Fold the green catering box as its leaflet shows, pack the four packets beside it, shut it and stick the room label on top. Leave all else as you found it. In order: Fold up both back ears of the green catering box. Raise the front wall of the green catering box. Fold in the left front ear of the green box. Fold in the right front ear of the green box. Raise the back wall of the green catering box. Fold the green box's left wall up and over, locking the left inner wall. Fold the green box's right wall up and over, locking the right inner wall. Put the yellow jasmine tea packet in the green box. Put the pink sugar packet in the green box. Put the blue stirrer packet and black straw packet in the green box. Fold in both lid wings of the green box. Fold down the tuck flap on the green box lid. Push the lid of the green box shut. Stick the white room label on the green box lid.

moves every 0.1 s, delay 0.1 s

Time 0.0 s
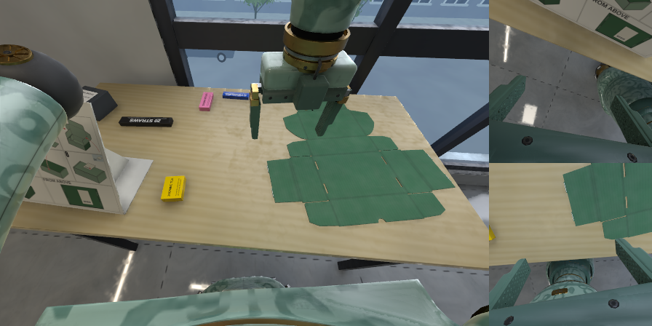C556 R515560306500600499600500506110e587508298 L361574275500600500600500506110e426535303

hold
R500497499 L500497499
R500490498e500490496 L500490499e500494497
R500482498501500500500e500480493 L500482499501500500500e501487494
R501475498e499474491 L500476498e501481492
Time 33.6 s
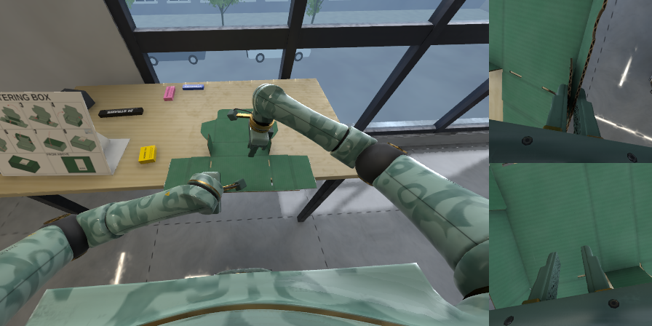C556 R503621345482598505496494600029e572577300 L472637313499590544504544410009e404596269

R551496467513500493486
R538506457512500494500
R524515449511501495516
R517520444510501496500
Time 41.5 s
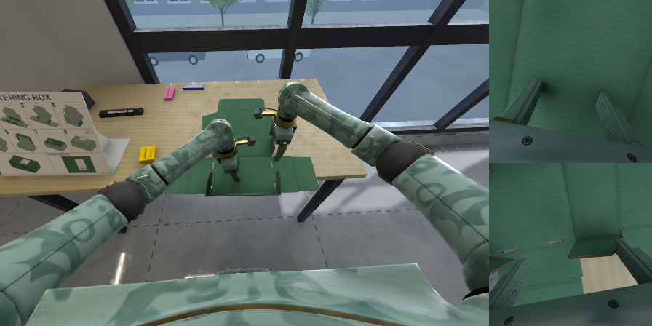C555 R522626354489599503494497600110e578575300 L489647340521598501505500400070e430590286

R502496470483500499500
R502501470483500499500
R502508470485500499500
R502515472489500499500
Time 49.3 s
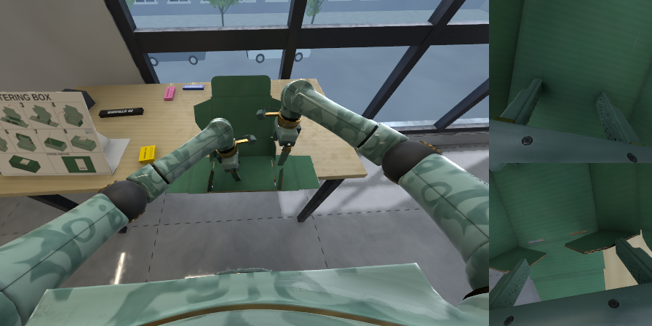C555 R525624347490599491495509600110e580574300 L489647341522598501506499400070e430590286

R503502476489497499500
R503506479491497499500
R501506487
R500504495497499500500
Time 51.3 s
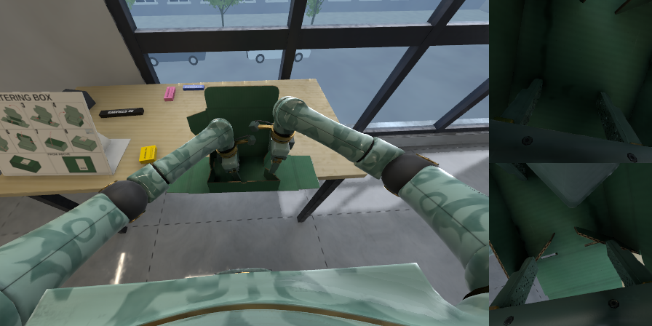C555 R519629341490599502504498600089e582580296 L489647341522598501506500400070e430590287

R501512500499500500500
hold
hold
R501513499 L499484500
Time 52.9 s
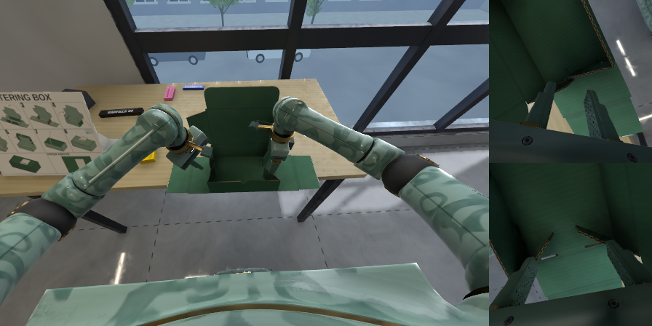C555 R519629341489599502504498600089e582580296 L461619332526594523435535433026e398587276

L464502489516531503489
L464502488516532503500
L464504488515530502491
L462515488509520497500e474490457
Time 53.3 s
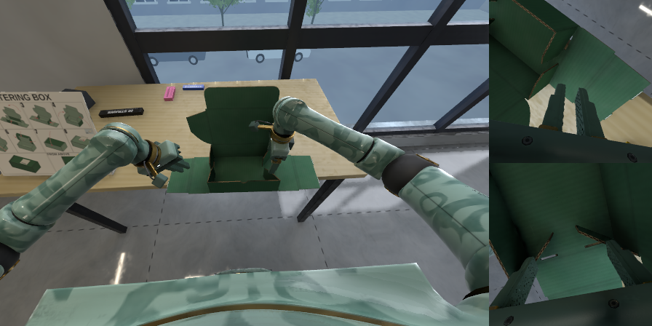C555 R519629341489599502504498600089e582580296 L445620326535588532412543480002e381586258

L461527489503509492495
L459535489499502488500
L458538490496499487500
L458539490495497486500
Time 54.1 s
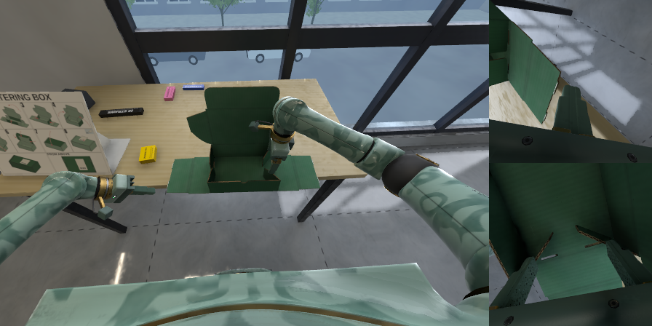C555 R519629341489599502504498600089e583580296 L414644318561573529427567486000e372583233

hold
hold
hold
L501501502
hold
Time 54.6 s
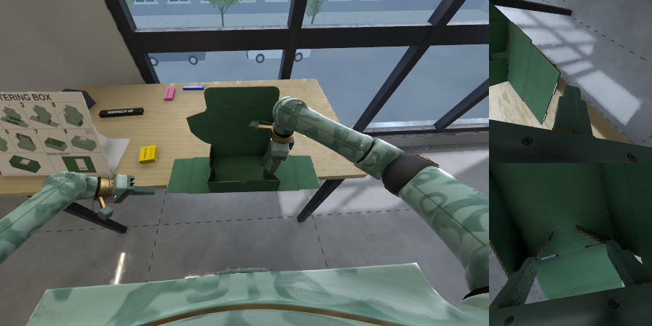C555 R519629341489599502504498600089e582580296 L414643318561574529426566486000e371583233

L501501502
hold
hold
L505523510499501495500
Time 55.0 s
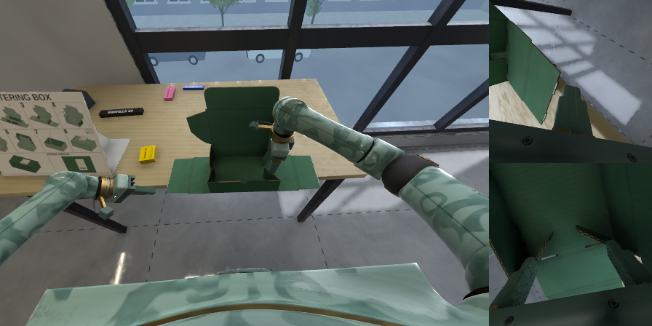C555 R519629341489599502504498600089e582580296 L414644318561574529426566486000e372583234

L511544517498501491500
L523542513499501493500
L531527505
L524510502
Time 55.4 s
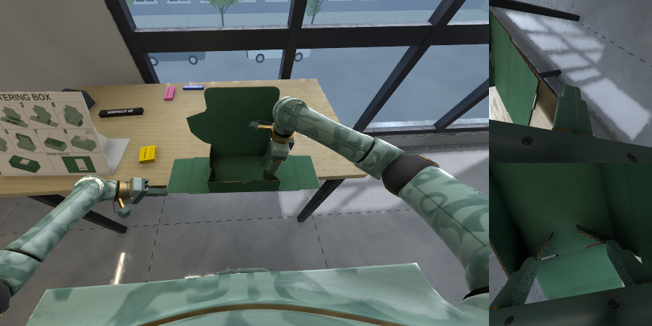C555 R519629341489599502504498600089e582580295 L421658322568568527433573486000e382593240

L514495502500500499500
L508479501499501492500
L509468501497503484500
L513462501496505478500
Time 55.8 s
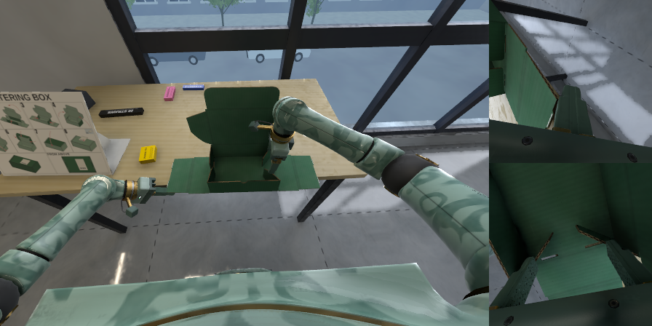C555 R518629341489599502504498600089e582580296 L427654322574563526439578486000e384595241

L517460503497507477500e508504512
L517462508501506485500e510506510
L517466514505505494500
L515472523507504501500
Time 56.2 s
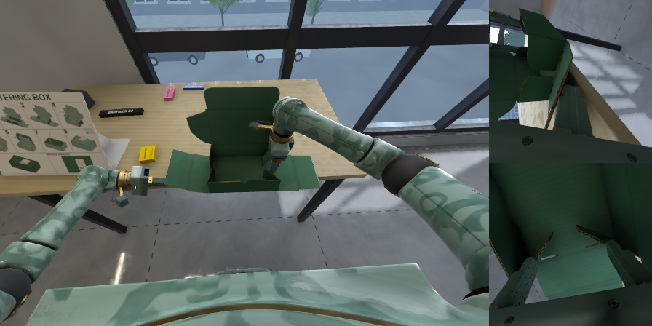C555 R518629341489599502504498600089e582580296 L434637324589542518460591490000e386596245

L512476531507502504500
L509483534505500506500
L509488532502498507530
L513490524501497509500
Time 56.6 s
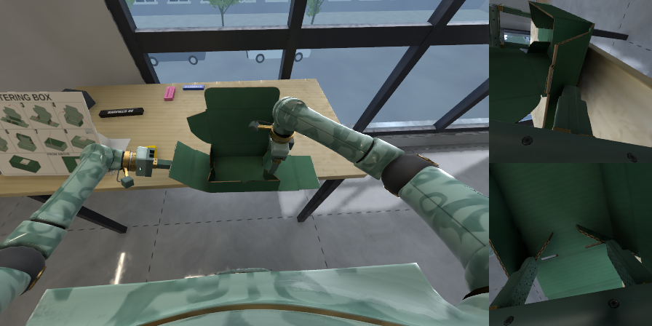C555 R518629341489599502504498600089e582580296 L439628337587546519453589499000e388595254

L518490515501497510540
L525490508501498507530
L531491503500499503511
L534493502500499502500
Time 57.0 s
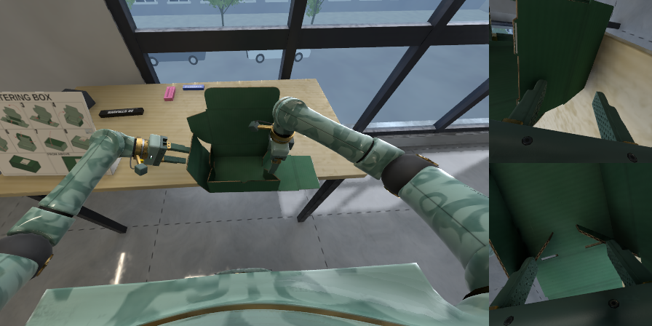C555 R518629341489599502504498600089e582580296 L448623342580555523444583498066e389593259

L534495502501499504500
L529501502501498508500
L524507502501497512500
L522509501502497516500
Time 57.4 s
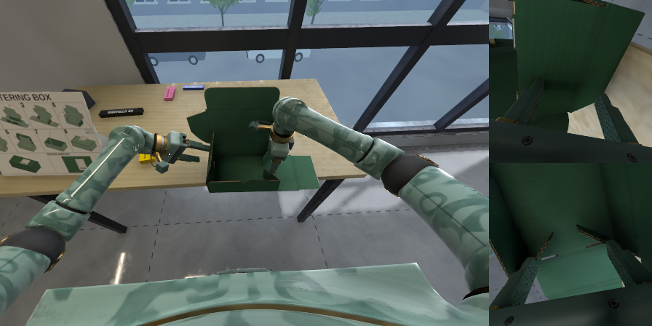C555 R518629341489599502504498600089e582580296 L461622343574562525436577498066e393594262

L521511501503498518505
L517514502503498519500
L511518502502498520500
L506520501502498521500
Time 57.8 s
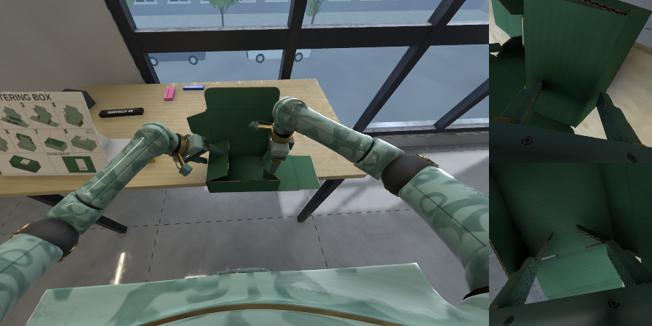C555 R518629341489599502504498600089e582580296 L469627343554578531418558498071e398594267

L502521501502498522494
L499520501502499523500
R502514500 L496519501501499523486
L493517501500499522500
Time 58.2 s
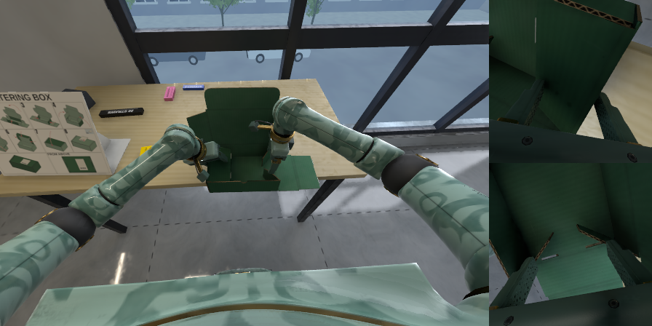C555 R518629341489599502504499600089e582580296 L469635343525590535404528497056e404594273

L493515501500500521490
L491510502500500516484
L491508501499500509481
L491506501499500504500
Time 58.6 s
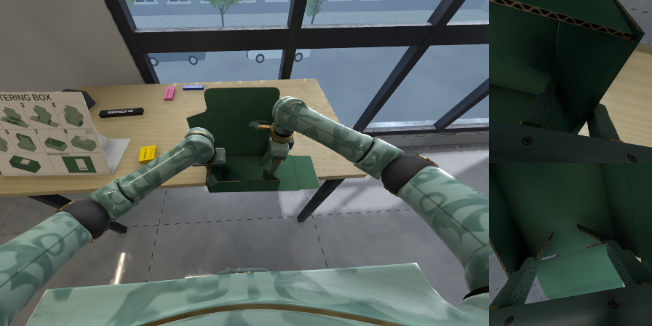C555 R518629341489599502504499600089e582580296 L466640343501594535400502497027e411594277

L492503501500500501475
L491500501
L491498501
L491497501499500501500
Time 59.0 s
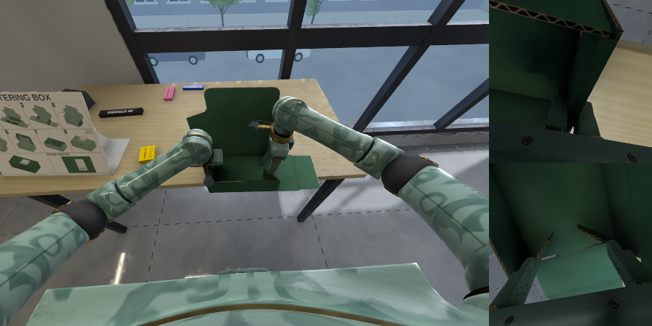C555 R518629341488599502504499600089e582580296 L463641342500594535400501497009e409594277

R503514500
L497498501
L500497502
hold
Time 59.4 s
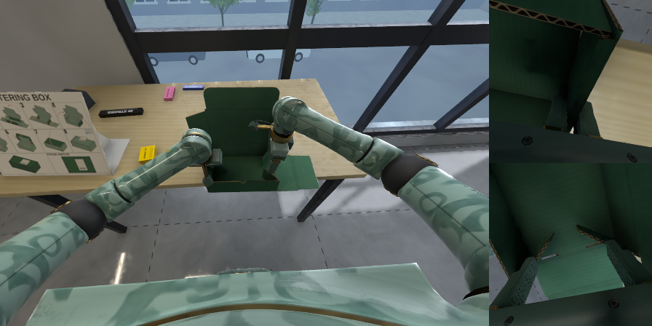C555 R518629341488599502504499600088e582580296 L463640342498594535400500497009e409593277

hold
hold
L500508501504500499507
L500517501508500500500
L501520500508501501500
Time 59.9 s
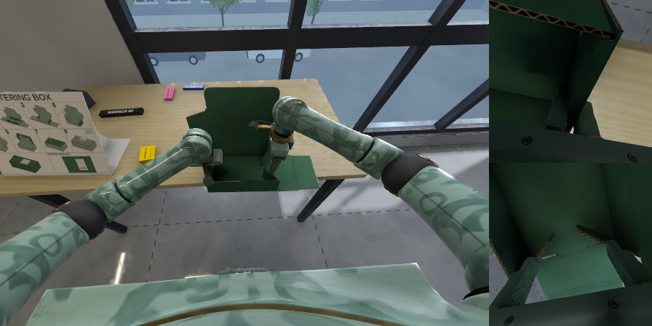C555 R518629341488599502504499600089e582580296 L463641343499593536400500497009e409594276

L501523499
L501519499500500500500
L500516499500500500510
L501514500501500500505
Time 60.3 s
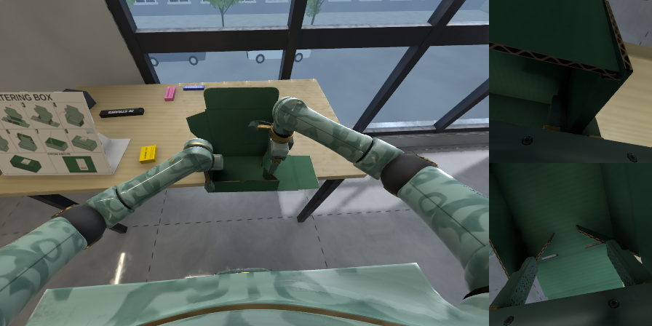C555 R518629341488599502504499600089e582580296 L463645343498591541400500497010e409595275

hold
hold
L499512502505500502500
L496513502504500508500
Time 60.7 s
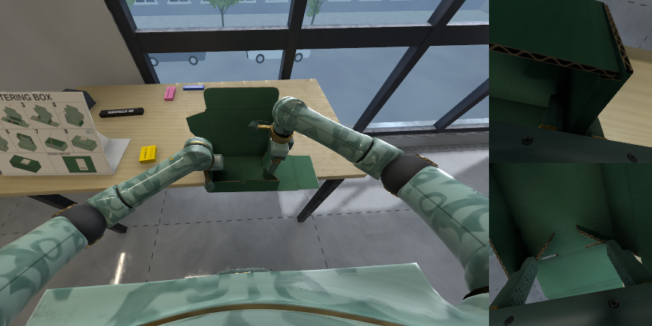C555 R518629341488599502504499600088e582580296 L463645343499592539400500497015e409595275

L493514501504500514509
L495514502505500511500
L497514502505499506500
hold
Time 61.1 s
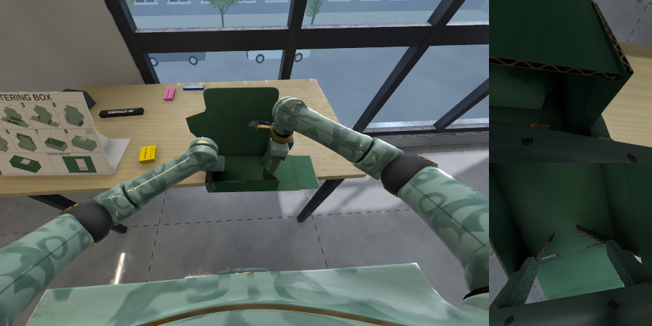C555 R518629341488599502504499600088e582580296 L461645343489592538401488499024e412595277

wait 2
L499515502
L499517502
L499518502
L500515503505498501500
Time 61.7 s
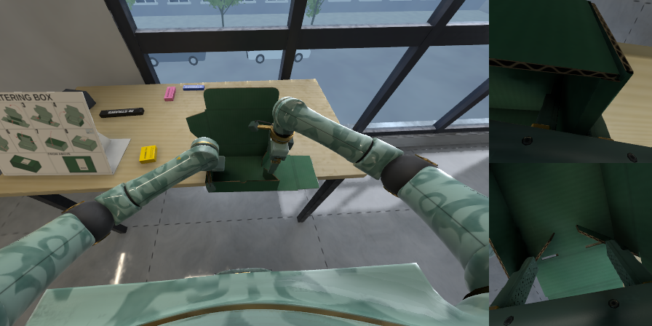C555 R518629341488599502504498600088e582580296 L461646343488592537401488500024e412595277

L502503504503498494500
L505488505502498488500e489500494
L504471505502498491500
L502460503501499497500
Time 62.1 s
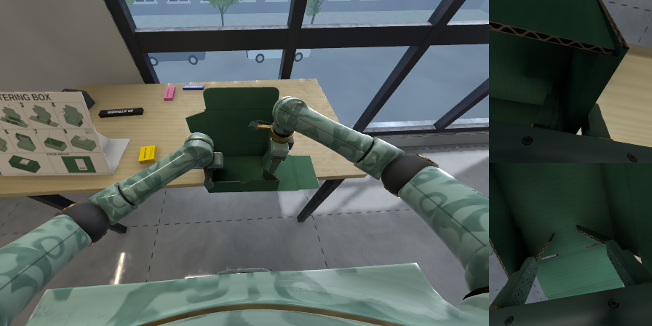C555 R518629341488599502504499600088e582580296 L463642342498594535400499498024e411595276

L501456502500500500500
L500460502499500500500
L500475502
hold
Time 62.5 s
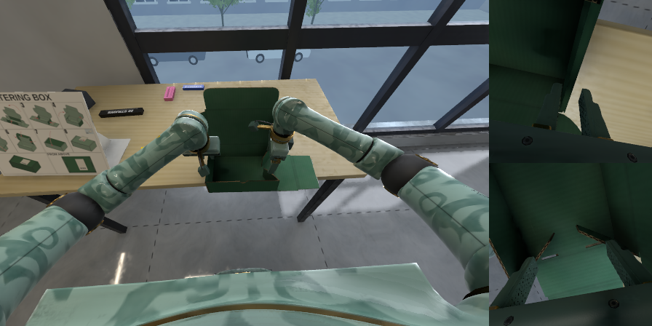C555 R518629341488599502504499600088e582580296 L463624343499594535400500497024e409590280

L501500501
hold
R504510500 L502501501499498500500
R505492500 L506500499497486498500
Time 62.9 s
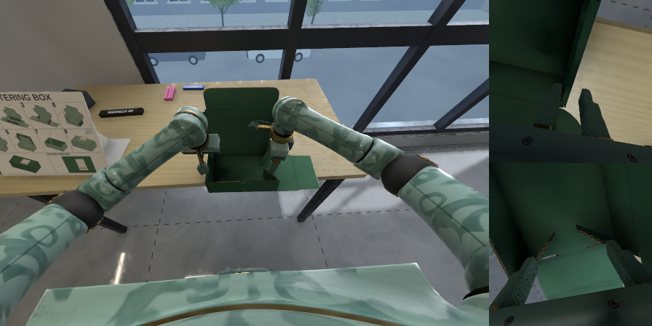C555 R518629341488599502504499600088e582580296 L463624343499594535400500497024e409590281

R507473499501497499500 L511500497495474495508
R511471497507486500500 L513499496495468494500
R517485494511475499485 L512499495495467494511
R521496492513469499500 L512499494495467494500
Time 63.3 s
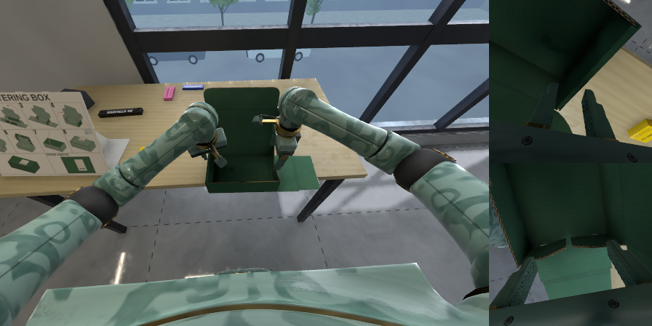C556 R522620339489599506490492599090e586576296 L467624341494596527409506459040e415590283

R522499492513468500470e528510475 L513499495494467494507
R521500491513468500500 L514499495494467494500
R521500491514468500460 L514499495494467494508
R521500491514468500473 L513499495495466494500e515497505
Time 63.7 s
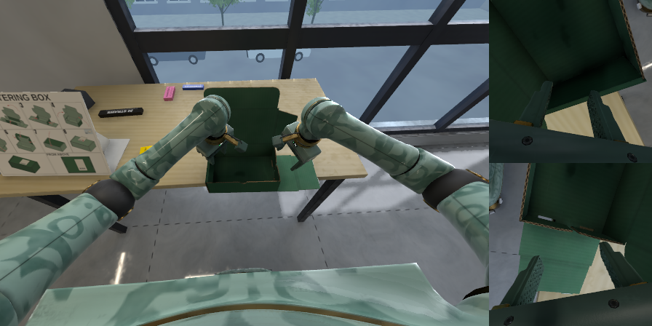C556 R531619335482596520446473580057e598579285 L473623339492599514440507420055e424589286

R521500490513469499482 L514500495495466494507
R521500490513469499500 L514501495494467494500
R520500490513468500485 L514504495495469494507
R521500490513468500500 L512519497497478495500
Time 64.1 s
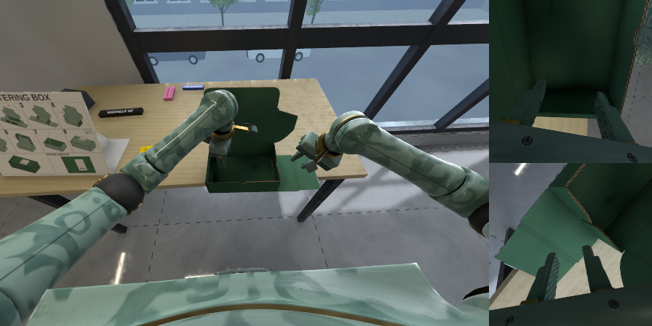C556 R540619331471591529417461540018e612577272 L479623337497600503487502401069e429587288

R522503489512470500490 L509537499498489497511
R528515491507480505500e521486468 L507550500499496499500
R534526494501491510495 L506553501500499500511
R540533496498499512500 L504539501
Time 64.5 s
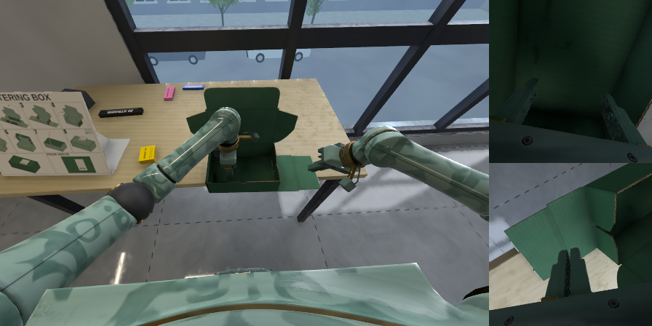C556 R552624327456585529412453503000e623571259 L483640337500600499503499400090e434591285

R542536497496502513500 L501521500
R542538497495503513500 L499512499
R539536496495503512500 L499510500
R524522498497502508500 L499511500
